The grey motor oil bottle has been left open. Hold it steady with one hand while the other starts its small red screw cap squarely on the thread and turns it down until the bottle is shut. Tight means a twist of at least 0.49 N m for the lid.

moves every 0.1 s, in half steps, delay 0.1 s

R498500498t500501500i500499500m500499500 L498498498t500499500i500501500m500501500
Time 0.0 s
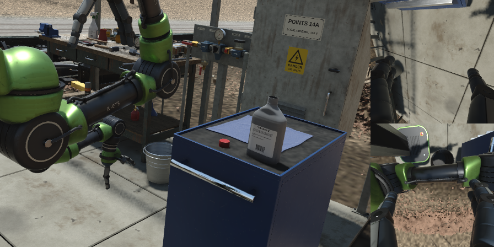C519 R460526462500600500564500577126t500425646i512574647m488574647e488551498 L451688619531588537444548433126t500575645i512426647m488426647e388638544

R496504488488502506500t500509500i500491500m500491500 L502492498502504498500t500491500i500509500m500509500
R493512474469506517500t500512500i500488500m500488500 L506484498506508496500t500488500i500512500m500512500
R490516460447510530500t500511500i500489500m500489500 L512474498510514494500t500489500i500511500m500511500
R488516450429512539500t500510499i500490499m500490499 L516464495514518491500t500489500i500511500m500511500
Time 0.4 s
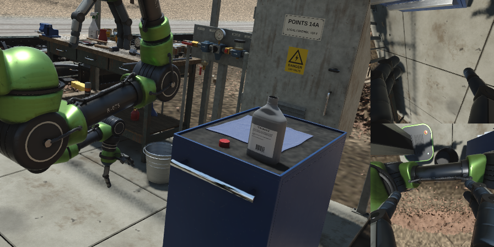C519 R459527460495600492565509575112t500435646i512564647m488564647e488553498 L451687619533587537443549435113t500566646i512436647m488436647e388638544

R490506448416512543500t500511500i500489500m500489500 L520456493516524491500t500489500i500511500m500511500
R492494448410510547500t500511500i500489500m500489500 L524448491520528489500t500489500i500511500m500511500
R498480456404508550500t500512500i500488500m500488500 L528438491522532487500t500496500i500503500m500503500
R507468464404506552500t500511500i500489500m500489500 L530432489523536485500t500484500i500512500m500512500
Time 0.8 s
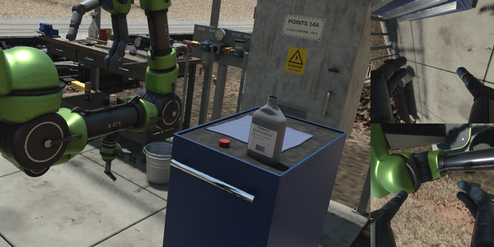C519 R457528452472584453562553558087t500447646i512551647m488551647e491572498 L455680619542582540438557447088t500553646i512448647m488448647e387641542

R517460477404502552500t500511500i500489500m500489500 L532428487525538485500t500498500i500501500m500501500
R528452489404500554500t500511500i500488500m500488500 L531426483527538485500t500486499i500512500m500512500
R540450504404496554500t500504500i500497500m500497500 L533424483527540485500t500504500i500498500m500498500
R551450518406492556500t500516497i500488498m500488498 L531426481527540485500
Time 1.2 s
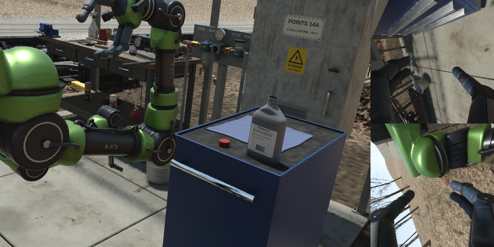C519 R459521447454540421543588519061t500460646i512538647m488538647e490597493 L460669617556573540434568468071t500544646i512455647m488455647e386643539

R563456534408490558500t500502500i500499500m500499500 L533424481529540485500t500507500
R572462545408488562500t500513497i500489498m500489498 L531424481529540485500
R582474559410488563500t500497501i500501501m500501501 L533426481529540485500
R589488567413488567500 L533426479529540485500
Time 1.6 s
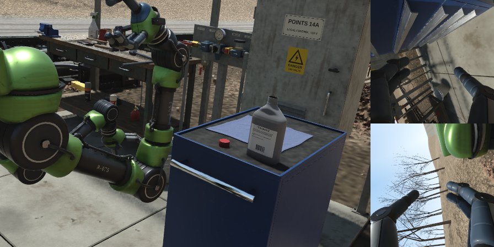C519 R469513452454483413514596474045t500469644i512531646m488531646e485620483 L466657614569562537436576493081t500550646i512452647m488452647e385645537

R589504575415490569500 L533428479529538485500
R587520579417492571500 L533426481529538485500
R587534587419494573500 L533428481529538485500
R590542597419496573500 L533428481531538485500
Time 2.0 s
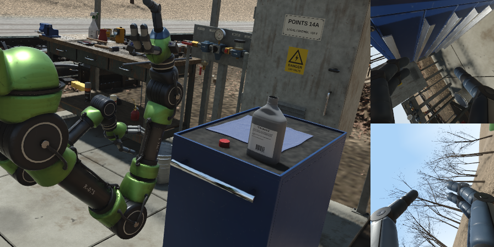C519 R483512464475433430484574434052t500465645i512534647m488534647e474640470 L471646611581551530443580518081t500550646i512452647m488452647e385646536

R598546606421498571500 L533428483531538485500
R605550616425498569500 L533430483533536485500
R609550622430500563500 L535428483533536485500
R611552626434500559500 L535430483534536487500
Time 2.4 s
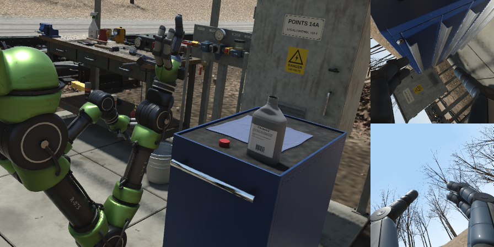C519 R499518481507407464465531412052t500465646i512534647m488534647e463651458 L477635608589540521455579542081t500550646i512451647m488451647e385645536

R613550624442496556500 L535428483534536487500
R617548624448492556500 L533430483534536487500
R621546619456488560500 L533430481536534487500
R625544615464484563500 L533430479536534487500
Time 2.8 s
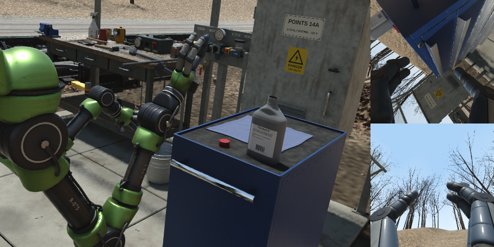C519 R516525499532406491462496407052t500465646i512534647m488534647e462652457 L482626606594532511468573560081t500550646i512451647m488451647e387644537

R626546611473480571500 L535430477536534487500
R630546607481478581500 L535430475536534487500
R628546599489480590500 L535430475536534487500
R624546591498484598500 L535428475536534489500
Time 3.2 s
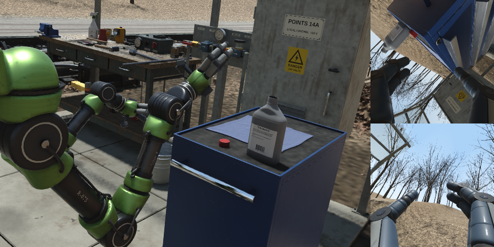C519 R539534519567427512481467408052t500465646i512534647m488534647e469646464 L489614602597524497488560579081t500550646i512451647m488451647e389642539

R611544580506490604500 L535430475536534489500
R595540568512496608500 L535428475538534489500
R580536559516502609500 L535430475538532487500
R570532557518508609500 L535426473538532487500
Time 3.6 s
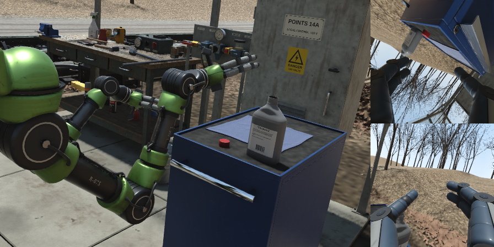C519 R557543532594471516505466406052t500465646i512534647m488534647e478633476 L495603598596520483507544590081t500550646i512451647m488451647e392638542

R566528560516512609500 L535428473538532487500
R567524566514516610500 L535426473538530487500
R567520567510518606500 L533432475536528487500
R565518568508518602500 L531436477532524487500
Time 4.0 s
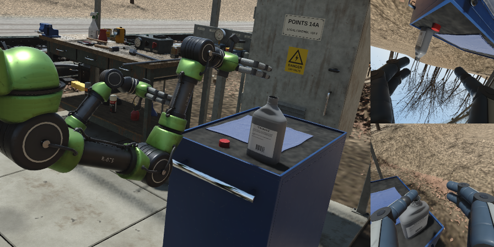C519 R568550542596526509515480403052t500465646i512534647m488534647e488610488 L500592593594518471525524594081t500550646i512451647m488451647e396633545

R560518560506516596500 L527444481526522489500
R552520546507514588500 L521452483522518489500
R543524534507512580500 L517460485518514491500
R533528523509510572500 L514464487516512493500
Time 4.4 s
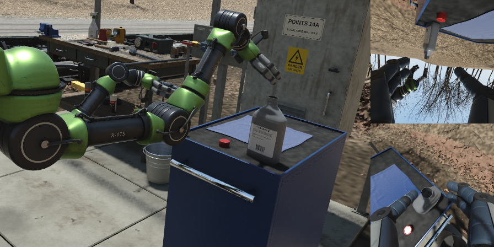C519 R577554551572570503513490401052t500465646i512534647m488534647e497580491 L505584590591518463536509593081t500550646i512451647m488451647e400627548

R522532511511510566500 L514468489514510493500
R512530502510508552500 L510474492512508494500
R504520498507506534500 L506482494
R500510496
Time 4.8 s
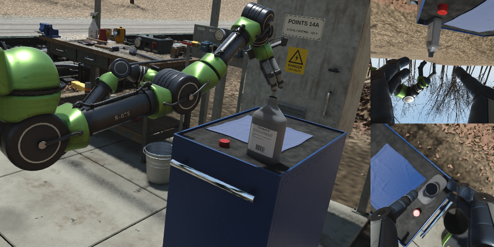C519 R581560553545590502509498400052t500465646i512534647m488534647e502556486 L507579589590517459541501591081t500550646i512451647m488451647e402624549

hold
hold
hold
hold
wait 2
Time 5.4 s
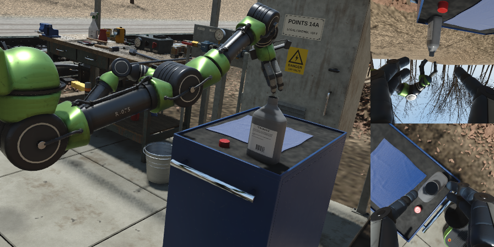C519 R581560553540591503509500400052t500465646i512534647m488534647e502551484 L507579589589517459542500591081t500550646i512451647m488451647e402624549

R492498496 L496498498
L494498498
hold
R494498496 L496498498
hold
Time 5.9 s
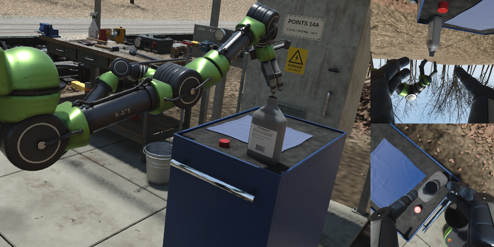C519 R581560553540591503509500400052t500465646i512534647m488534647e502552485 L507579588589517459542500591081t500550646i512451647m488451647e402624549

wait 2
R502516502502504502500
R508532506502508506500
R510548508502508506500
R508552506502506504500
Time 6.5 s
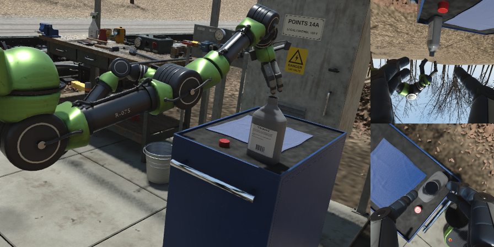C519 R581562554540592503507500400052t500465646i512534647m488534647e502552485 L507578588589517459542500591081t500550646i512451647m488451647e402624549

R504548502
R500538500
R498524498
hold
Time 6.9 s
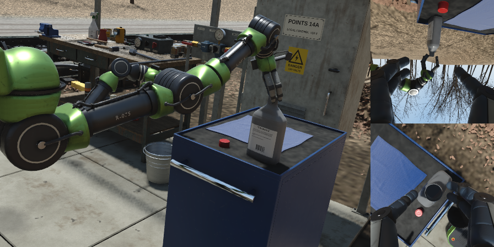C519 R583570555538593503505501400052t500465646i512534647m488534647e503557485 L507579588589517459542500591081t500550646i512451647m488451647e402624549

hold
Rt500504500i500495500m500495500
Rt500512500i500487500m500487500
Rt500512500
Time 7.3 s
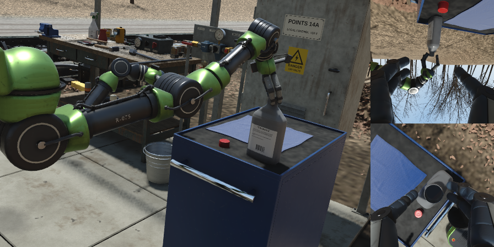C519 R583571555538592503505501400051t500465646i512533647m488533647e503559485 L507578588589517459542500591081t500550646i512451647m488451647e402624549

Rt500512500i500487500m500487500
Rt500503499i500497499m500497499
Rt500511496i500491497m500491497
Rt500520490i500484493m500483493
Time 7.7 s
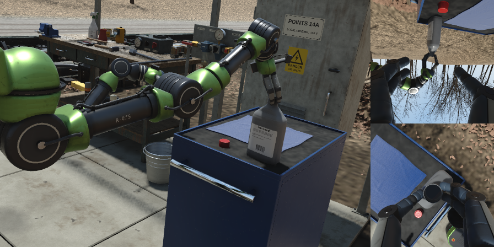C519 R583571554538592503505501400028t500477646i512522647m488523648e503559485 L507578588589517459542500591081t500550646i512451647m488451647e402624549

R494498498t500525487i500480491m500478491
Rt500524488i500479491
Rt500526488i500477491m500476490
Rm500475490
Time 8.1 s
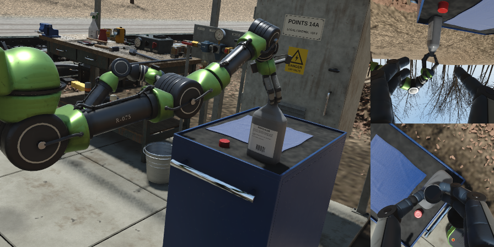C519 R583572555538593503505501400024t500480643i512520646m488522646e503559485 L507579588589517459542500591081t500550646i512451647m488451647e402624549

Rt500527487i500476490
Rm500474490
Rt500528487i500475490
hold
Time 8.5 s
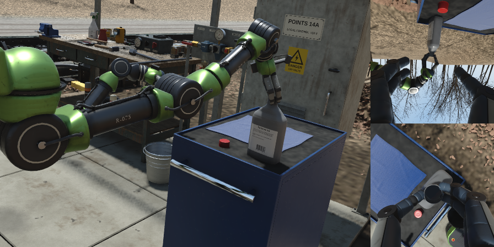C519 R583572555538593503505501400024t500480643i512520646m488521646e503559485 L507579588589517459542500591081t500550646i512451647m488451647e402624549

hold
hold
R494496498
R494494498
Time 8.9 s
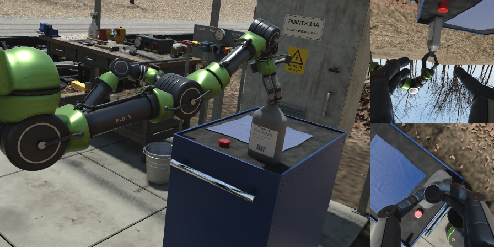C519 R583572554538593503505501400024t500480643i512520646m488521646e503559485 L507579588589517459542500591081t500550646i512451647m488451647e402624549

hold
hold
hold
R488484494502500500500
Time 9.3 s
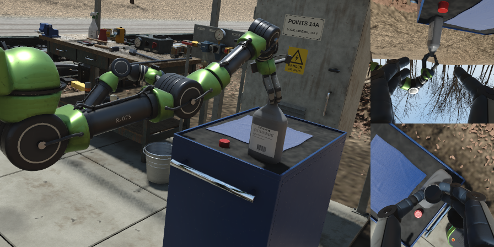C519 R583572555538593503505501400024t500480643i512520646m488521646e503559485 L507579588589517459542500591081t500550646i512451647m488451647e402624549

R482474493502496502500
R476470491502488500500
R471470487502480500500
R467474485500474500500
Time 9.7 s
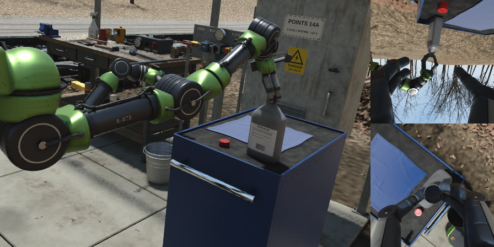C519 R582570554537593504506502400024t500480644i512520646m488521646e503559485 L507579589589517459542500591081t500550646i512451647m488451647e402624549

R467482483500470500500i500475489m500473488
R467486485500468500500
R467494485500468500500
R467500485500470500500
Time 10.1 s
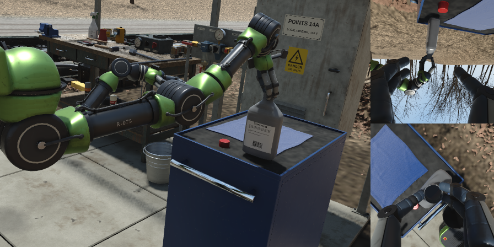C519 R578568552536593510521502402024t500480644i512520646m488521646e505564484 L507579588589517459542500591081t500550646i512451647m488451647e402624549

R469504485500474500500
R476510489
R482512491
hold
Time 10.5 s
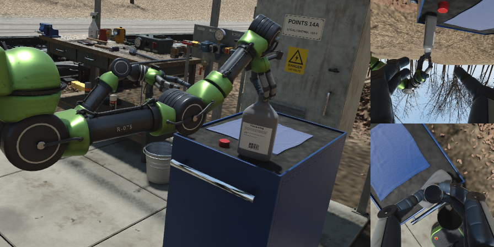C519 R574569551534593515535502406024t500480644i512520646m488521646e506569483 L507579588589517459542500591081t500550646i512451647m488451647e402624549

hold
hold
R494494498
hold
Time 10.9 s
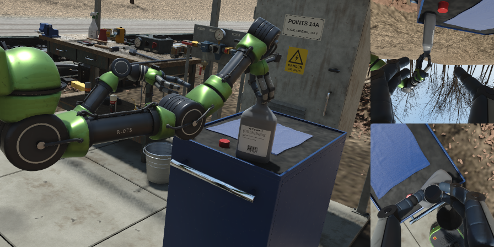C519 R573571550534593515536502407024t500480644i512520646m488521646e506572483 L507579588589517459542500591081t500550646i512451647m488451647e402624549

hold
hold
hold
R494492500
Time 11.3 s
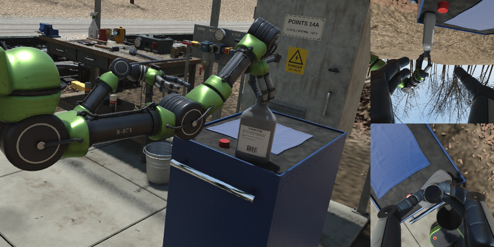C519 R573571550534593515536502407024t500480644i512520646m488521646e506572483 L507579588589517459542500591081t500550646i512451647m488451647e402624549

hold
hold
hold
hold
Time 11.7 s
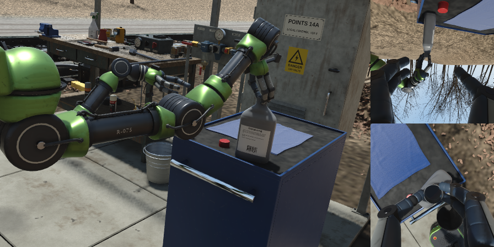C519 R573571551534593515536502407024t500480644i512520646m488521646e506572483 L507579588589517459542500591081t500550646i512451647m488451647e402624549

R496496498
R496498498
hold
R496504496t500521491i500480492m500479492
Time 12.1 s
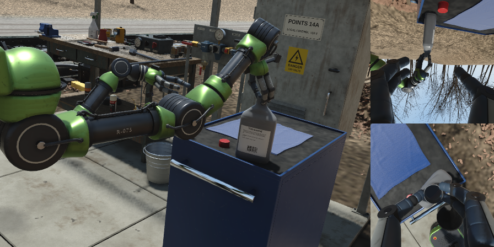C519 R573572551534593515536502407024t500480644i512520646m488521646e506572483 L507579588589517459542500591081t500550646i512451647m488451647e402624549

Rt500507498i500493498m500493498
Rt500499500i500501500m500501500
Rt500498500i500502500m500502500
R498504498t500498500i500504500m500504500
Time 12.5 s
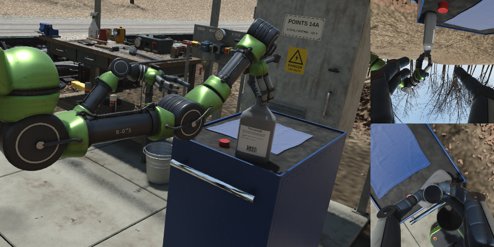C519 R573572551534593515536502407026t500478644i512520646m488521647e506572483 L507578588589517459542500591081t500550646i512451647m488451647e402624549

Rt500497500i500505500m500505500
R498500498t500489501i500512500m500511500
Rt500486501
Rt500487501
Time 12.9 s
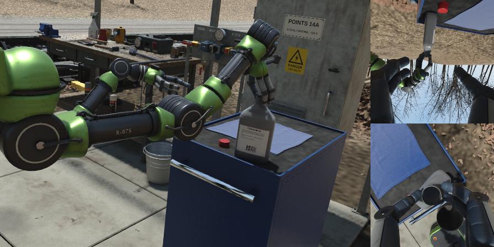C519 R573572551534593515536502407037t500473644i512526646m488527647e506573483 L507579588589517459542500591081t500550646i512451647m488451647e402624549

Rt500491500
Rt500499500
Rt500503500
Rt500505500
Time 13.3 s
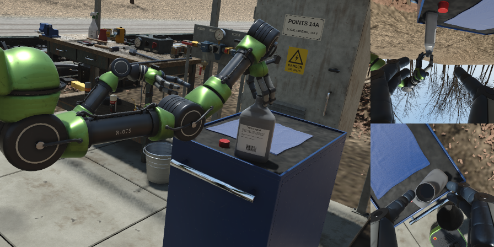C519 R573572551534593515536502407057t500460645i512534646m488534647e506573483 L507579588589517459542500591081t500550646i512451647m488451647e402624549

hold
hold
hold
L496496500
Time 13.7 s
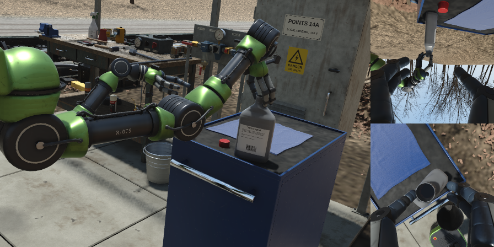C519 R573572551534593515536502407053t500464645i512534646m488534647e506573483 L507579588589517459542500591081t500550646i512451647m488451647e402624549

R496488498e500486500 L496486500e502484504
R496470498e500468500 L496470500e502468504
R496452498e500450500 L498452498e502452502
R496442498e500440500 L498444498e502442502
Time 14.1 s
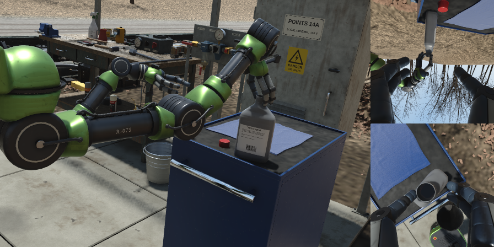C519 R573571551534593515536502407053t500464645i512534646m488534647e506571483 L507577589589517459542500591081t500550646i512451647m488451647e402623549

R496446498e500444500 L498448498e500444502
R498462498 L496462498
R498480500
hold
